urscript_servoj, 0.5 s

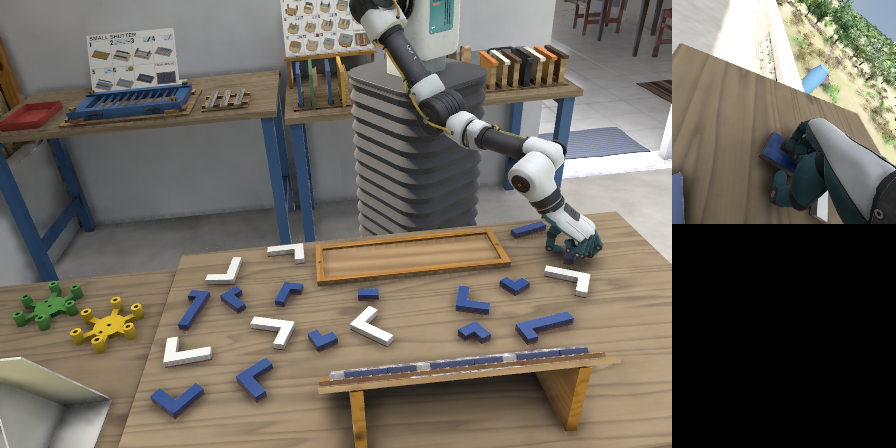R joints 36 -6 54 13 -57 -30, 618 -122 824, -1 0 -100, 88 48 0, 19, tips 17 23 106, 17 71 108, 6 44 74, -10 40 66, -22 39 60. Torso joints 423. Base. Camera 1148 -1052 1536, -73 45 -52, 56 82 -8
servoj([0.6288, -0.1035, 0.9469, 0.2256, -1.0026, -0.5302])
rq_move(204)
set_thumb([0.017, 0.023, 0.106])
set_index([0.017, 0.071, 0.108])
set_middle([0.006, 0.044, 0.074])
set_ring([-0.010, 0.040, 0.066])
set_little([-0.022, 0.039, 0.060])
set_torso([0.423])
set_base([0.000, 0.000, 0.0000])

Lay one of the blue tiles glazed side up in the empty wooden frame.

servoj([0.6309, -0.1039, 0.9444, 0.2255, -1.0017, -0.5302])
rq_move(230)
set_thumb([0.018, 0.028, 0.106])
set_index([0.018, 0.062, 0.108])
set_little([-0.021, 0.039, 0.060])
set_base([0.000, 0.000, 0.0002])
